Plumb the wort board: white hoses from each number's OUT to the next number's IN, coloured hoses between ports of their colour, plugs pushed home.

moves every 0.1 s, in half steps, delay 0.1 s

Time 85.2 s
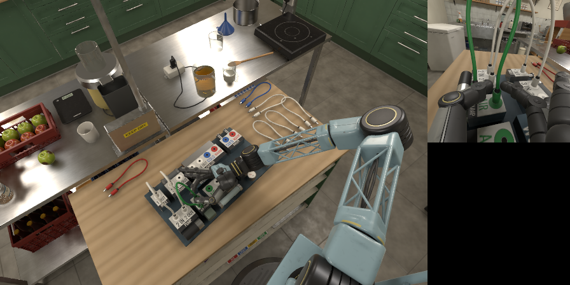C555 R464748358413524456453493588013t500477674i530614666m500513676r470607671e615662368

R503500500502500501500t500500502i500511491m500500502
R506498500504500501500t500501502m500499502r500516487
R504498501t500503501m500496501
Rt500504500m500495500
Rt500505500m500494500
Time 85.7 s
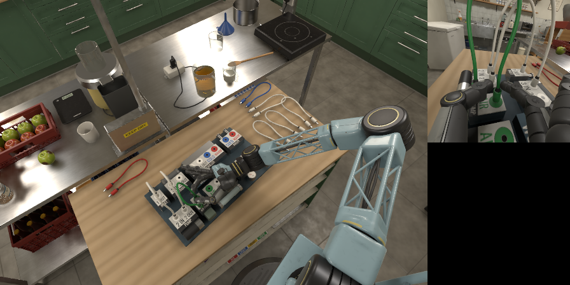C555 R465748358413525456453491588010t500478676i530623658m500512679r470620661e616661368

Rt500505500m500497499
R501500498t500504500m500500499
Rt500505500m500500499
Rt500503499i500501499m500492497
Rt500511495i500498502m500478490r500501499
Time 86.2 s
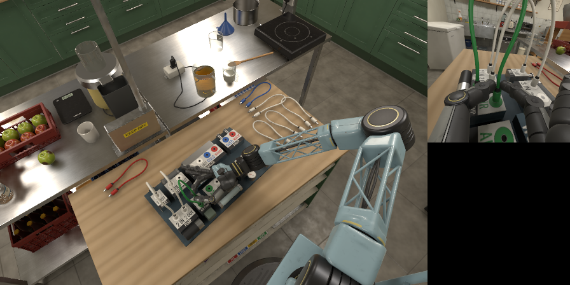C555 R465748358413524456453491588005t500483676i530623658m500511678r470620661e616661368

R502506501t500514493i500493506m500473487r500496503
R503514503i500490508r500493506
R503522503t500516493i500490508m500472486r500493506
R502530504t500519491i500492506m500468482r500495504
R500538503t500522489i500494504m500463478r500496503
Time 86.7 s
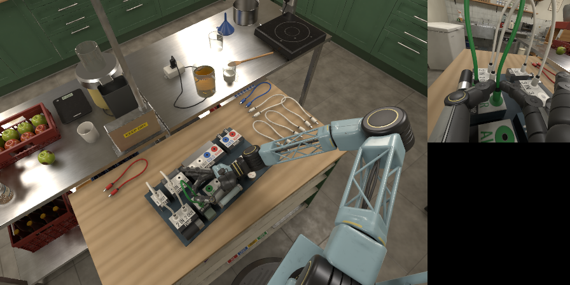C555 R466749358413524456453491588003t500484675i530612667m500510678r470612668e616663368

R499538502t500525487m500459474r500497502
Rt500527485m500455470
Rt500529484i500496502m500452467r500498501
R500526503i500495503
R500516503i500495503r500498501
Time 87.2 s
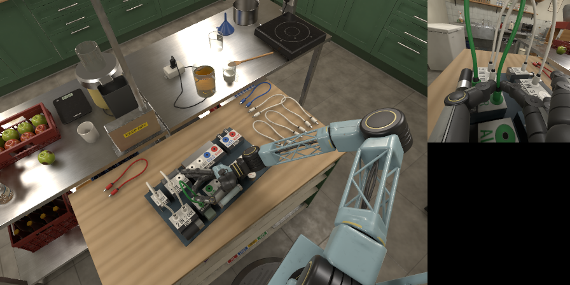C555 R465750358413523456453492588002t500485674i530606671m500510678r470608670e616664368

R500508503i500495503r500496502
R502502501
R502500501i500498501m500453467r500496502
Rr500495502
Ri500499500r500495502
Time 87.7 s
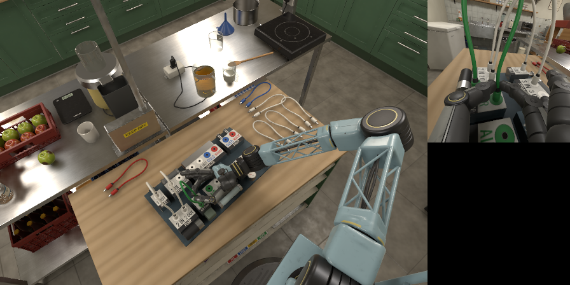C555 R465749358413524456453491588002t500484674i530601674m500509677r470601674e616663368

Ri500499500r500495502
Ri500498501r500495502
R502500501i500497501
R502498501i500497501
hold
Ri500497501
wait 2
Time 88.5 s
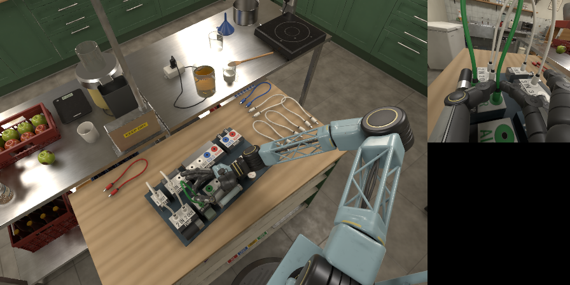C555 R465749358413524456453491588001t500484674i530595676m500509677r470595676e616663368

Rt500527486i500502499m500457471r500502499
R503498503t500513494i500513493m500476486r500512494
R509496505t500495500i500523487m500504498r500522487
R515496507t500488501i500527482m500516500r500522487
R530494514t500487502i500518487m500519501r500516489
R542490515i500510492r500511491
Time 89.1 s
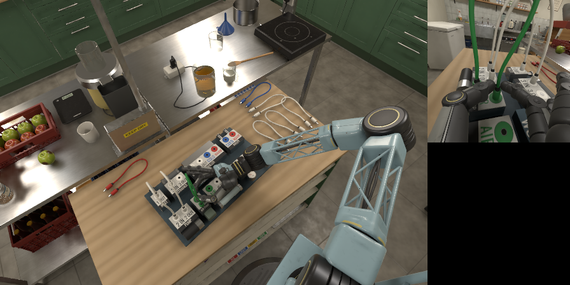C555 R468748360413524457453491588021t500476675i530621660m500521677r470619662e618661366

R546482492502504494500t500495501m500506501
R544476464503508490500
R537476456502514491500m500499500
R527484462500518497500m500499500
R509494476499516502500r500505496
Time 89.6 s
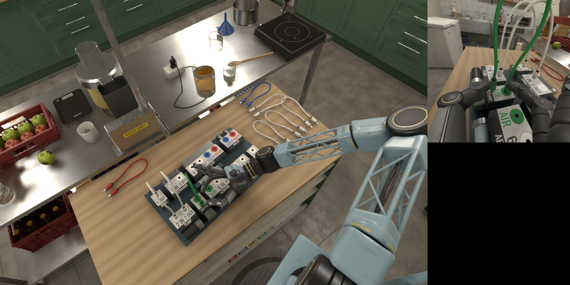C555 R478743354411529465461492592032t500471676i530625657m500527678r470621661e630653357

R494500485496510505500
R490502494
R494502498r500501499
hold
hold
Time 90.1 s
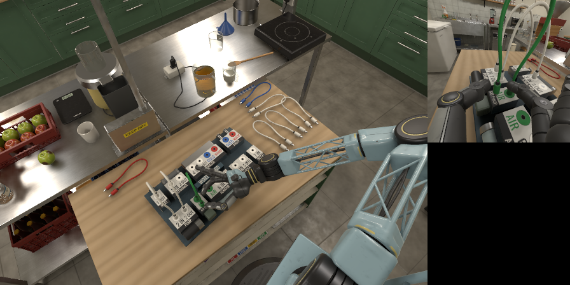C555 R477743352409527469466493594032t500471676i530625657m500526678r470625657e633657355

R491502498t500504500m500496500
R484504494t500506500m500495500
R481504492m500495500
R482504493t500506500m500495500
R484502494t500506500m500495500
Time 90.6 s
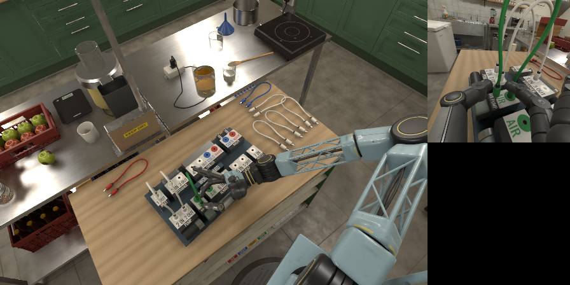C555 R474744351409527469466493594022t500476676i530625657m500522678r470625657e632659356

R487502494t500506500m500495500
R493502496t500506500m500495500
Rt500506500m500495500
Rt500506500m500495500
Rt500506500m500495500
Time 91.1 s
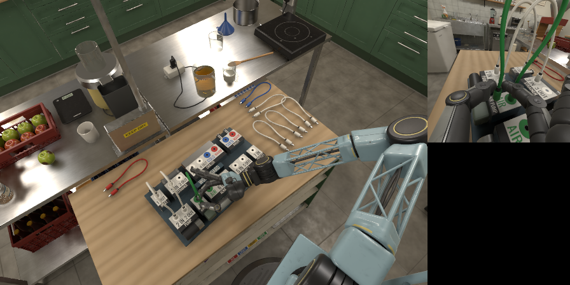C555 R472745350409527469466493594007t500484676i530625657m500515678r470625657e630661357

Rt500501500m500494500
Rt500508497i500499501m500489496r500499501
Rt500521490i500496503m500470484r500496504
R499500502t500533482i500492506m500455471r500493506
R500494506t500535479i500492506m500452466r500492507
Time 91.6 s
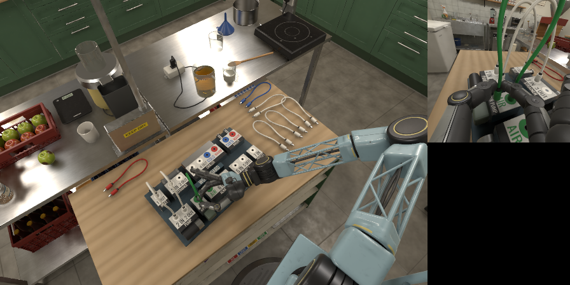C555 R472745350409527469466493594003t500486676i530621660m500512678r470621660e630660357

R504486517498502499500i500492506r500490508
R512484536497506500500t500534480i500492506m500452467r500493505
R518486557497508500500i500492505r500494504
R522488568496514499500i500492505r500496503
R522490570494518498500i500492505r500495503
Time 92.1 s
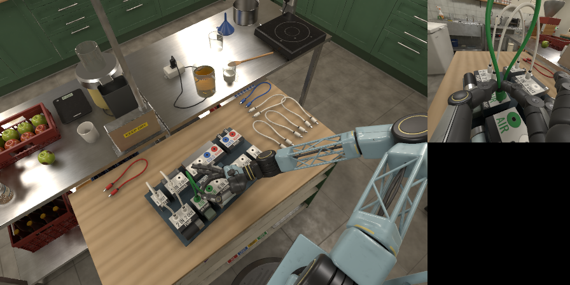C555 R476741361408527473471495596002t500487676i530609668m500512678r470610669e632656356

R517498554494514498500i500492505
R510508535497508500500i500492505r500498501
R503508515i500491504r500497501
R500504503500502500500i500493503r500496502
Ri500495502r500495502
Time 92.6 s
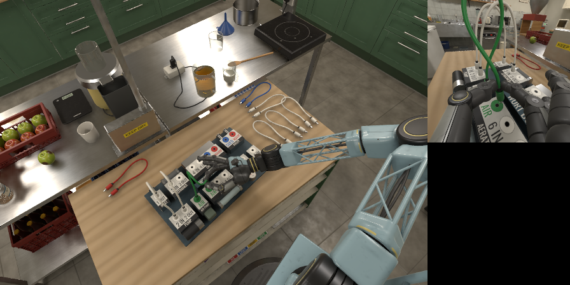C555 R478742369406527479478498598002t500487676i530596675m500512678r470603672e634657354

Rr500495503
Rr500495502
R503502497r500495502
R502506494r500497501
R504508493r500497501
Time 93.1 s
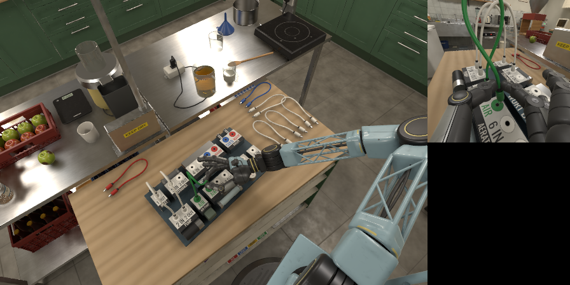C555 R478742369406528479478498598002t500487676i530595676m500512678r470597675e634657354

R502508491
R502510491
R501510493
R501510496
R498510499
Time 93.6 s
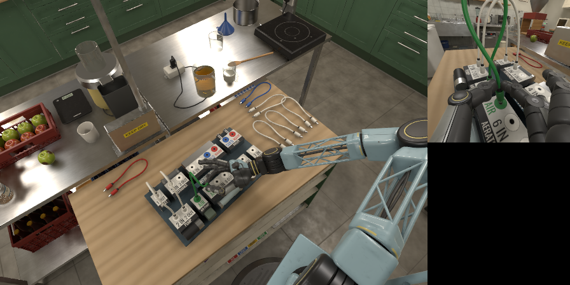C555 R479745367406527480478498598002t500487676i530595676m500512678r470595676e635659353

R499510502
R497508503
R499508507503500500500
R497508510506500500500
R497508513
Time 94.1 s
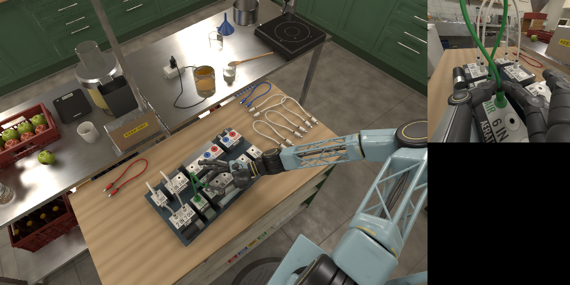C555 R478746367406527480478496597002t500487676i530595676m500512678r470595676e635661354

R497508513503500500500
R498512509
R499512504
R500514503
R500516503
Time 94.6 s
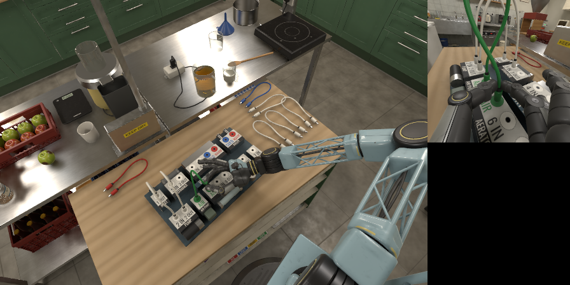C555 R478748369406527480478495597002t500487676i530595676m500512678r470595676e634662354

hold
hold
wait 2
R499518504
R499526504
R499530504501502498500
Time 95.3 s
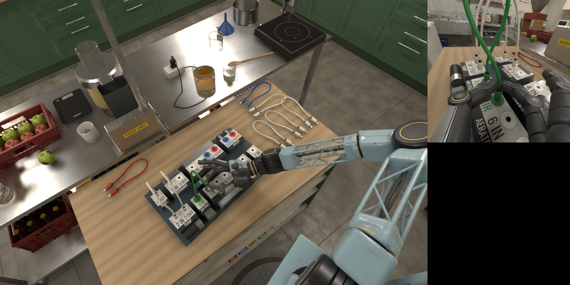C555 R478749369406527480478495597002t500487676i530595676m500512678r470595676e634663354

R497528503
R497528503
hold
R496518505
R496508505
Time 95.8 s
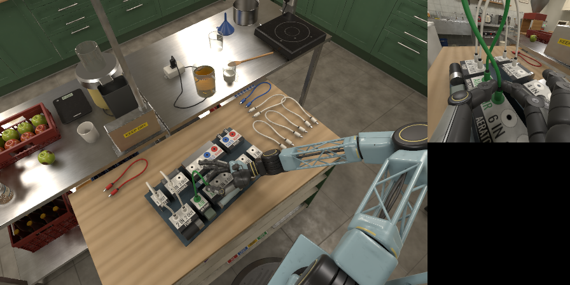C555 R478750369406527480478495597002t500487676i530595676m500513678r470595676e634664354

R497498503
R497490503
hold
R497492500
hold
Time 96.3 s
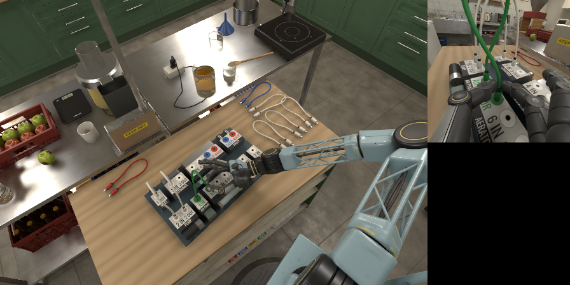C555 R478749369406528480478495597002t500487676i530595676m500512678r470595676e634662354

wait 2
R499500502t500533481m500453468
R499504502t500523487i500508496m500464479r500508496
Rt500504496i500517491m500490494r500517491
R503500503t500489500i500523487m500509500r500525484
R515498504t500488500i500517489m500512500r500517489
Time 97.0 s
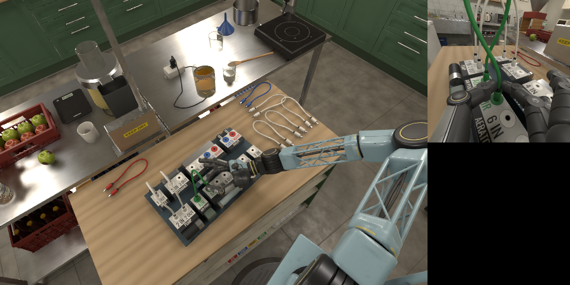C555 R478749369406528480478495597005t500484675i530610668m500513677r470609668e634663354

R529494506t500487501i500514489m500514501r500514490
R549490510t500493500i500505495m500508501r500508494
R565486516501500498500t500498500i500505496m500502500r500506495
R572482526503502487500m500499500r500502498e526428469
R568478534504504477500r500503497e507394480
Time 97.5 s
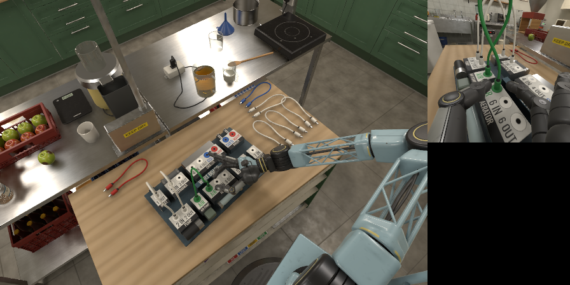C555 R492746373407531482479495598027t500474676i530619662m500524678r470622659e640653348

R563478537504506470500i500505496
R557482538504508467500i500504496
R556484539505510465500e469376487
R556486542507512464500i500504497e473390480
R564488548505518460500i500503497e467392477
